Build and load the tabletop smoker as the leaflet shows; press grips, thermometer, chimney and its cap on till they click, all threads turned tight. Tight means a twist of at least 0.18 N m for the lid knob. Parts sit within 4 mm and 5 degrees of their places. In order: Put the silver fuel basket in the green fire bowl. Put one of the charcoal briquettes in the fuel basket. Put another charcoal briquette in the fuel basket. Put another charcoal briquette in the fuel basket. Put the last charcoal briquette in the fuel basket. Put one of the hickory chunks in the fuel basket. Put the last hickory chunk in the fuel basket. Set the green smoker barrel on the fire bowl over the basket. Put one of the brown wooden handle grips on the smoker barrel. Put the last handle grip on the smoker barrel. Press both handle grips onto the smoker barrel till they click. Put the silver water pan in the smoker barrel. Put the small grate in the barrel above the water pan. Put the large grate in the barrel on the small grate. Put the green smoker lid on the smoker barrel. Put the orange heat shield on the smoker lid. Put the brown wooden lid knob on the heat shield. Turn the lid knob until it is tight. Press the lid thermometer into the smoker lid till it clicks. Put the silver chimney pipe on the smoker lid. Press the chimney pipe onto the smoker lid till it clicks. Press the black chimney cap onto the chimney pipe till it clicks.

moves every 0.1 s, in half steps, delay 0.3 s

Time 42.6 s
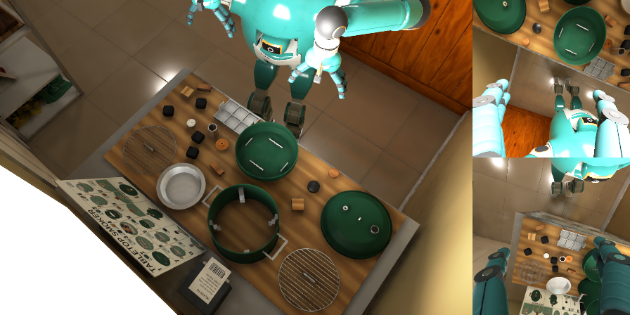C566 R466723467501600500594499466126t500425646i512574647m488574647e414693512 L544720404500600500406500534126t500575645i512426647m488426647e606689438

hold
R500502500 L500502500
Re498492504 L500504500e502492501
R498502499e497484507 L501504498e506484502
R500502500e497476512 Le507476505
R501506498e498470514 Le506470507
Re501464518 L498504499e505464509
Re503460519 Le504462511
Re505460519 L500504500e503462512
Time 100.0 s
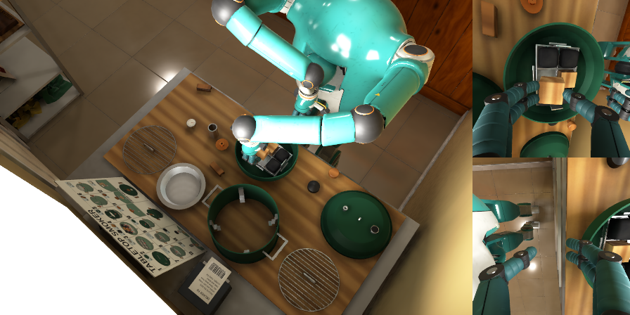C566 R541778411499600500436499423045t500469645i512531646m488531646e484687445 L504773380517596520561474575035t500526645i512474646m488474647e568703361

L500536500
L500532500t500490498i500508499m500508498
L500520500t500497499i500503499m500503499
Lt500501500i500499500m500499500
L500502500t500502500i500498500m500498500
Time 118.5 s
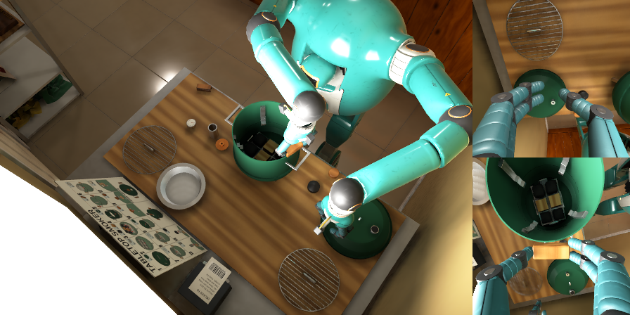C566 R529738365492599508577501564053t500465645i512534647m488535646e509693429 L551756314501600500434501575022t500520646i512481647m488481647e616689350

R500512500
R500500500
hold
R500502500
R500514500501496498500
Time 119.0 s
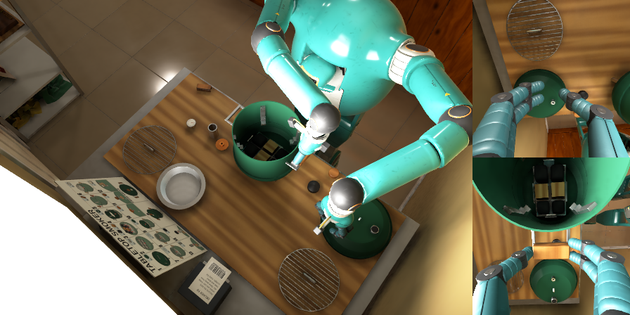C566 R535749363489599507563501577053t500465645i512534647m488535646e511698426 L551756314501600500434501575022t500520646i512481647m488481647e616689350

R499526502500494496500
R499528502
R497522501e494506498
R500512500e500500500
Re502498501
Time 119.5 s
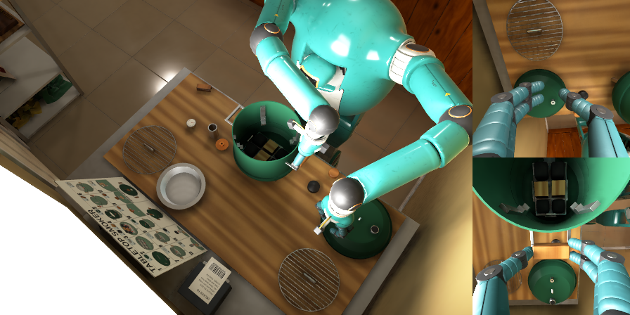C566 R535752363491599507562500579053t500465645i512534647m488535646e509700426 L551756314501600500434501575022t500520646i512481647m488481647e616689350

R500502500
hold
hold
hold
Rt500506499i500496499m500495499
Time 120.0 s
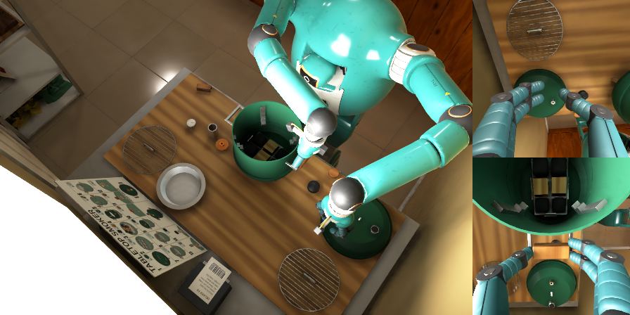C566 R535755363491599507562500579053t500465645i512534647m488535646e508701426 L551755315501600500434501575022t500520646i512481647m488481647e616689350

R500502500t500501500i500499500m500499500
R500502500t500498500i500502500m500501500
Rt500497500i500503500m500503500
Rt500497500i500504500m500504500
Rt500494500i500506500m500507500
Rt500495500m500507500
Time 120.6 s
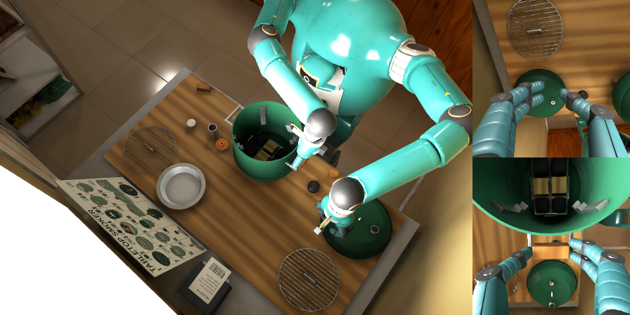C566 R535755363491599507562500579056t500463645i512536647m488535646e508701426 L551756315501600500434501575022t500520646i512481647m488481647e616689350

Rt500497500m500504500
R500494500m500501500
R501472498
R500448500500502500500
R486440518500510500500
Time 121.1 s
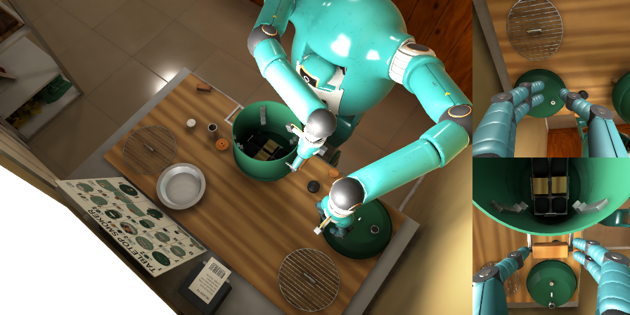C566 R535755363491599507562500579068t500457645i512541647m488542646e508701426 L551756314501600500434501575022t500520646i512481647m488481647e616689350

R466444538498518499500
R445466561496522500500e413460550
R432488577497522501500e398466565
R426500586498522499500e397478571
R429498585498522499500e406486577
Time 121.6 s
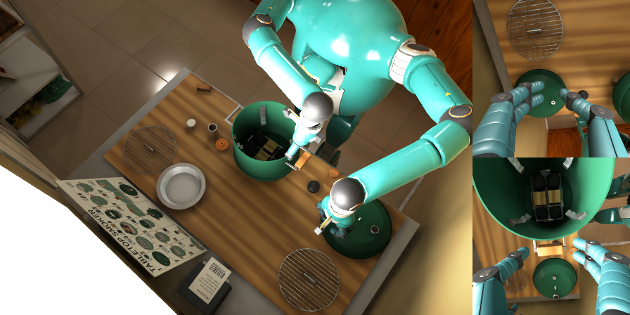C566 R531742369492599506568501573068t500457645i512542647m488542646e505695430 L551756314501600501434500575022t500520646i512481647m488481647e616689350

R429500585498520499500e415488581
R429500585498520499500
R427500584501522498500
R427498584500522500500e439498591
R429500585500520500500e447498597
